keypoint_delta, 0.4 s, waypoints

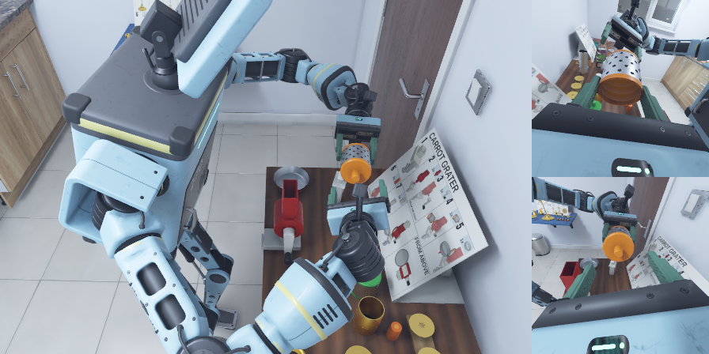R 200 621 588, 19 22 96, 93 -34 -11, 92. L 221 644 720, -18 15 -97, -98 1 18, 69. Base. Camera 1798, 0 70 71, 100 0 0

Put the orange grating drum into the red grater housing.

R507471472502574452487590479 L454544588523518494505519507 B500500500
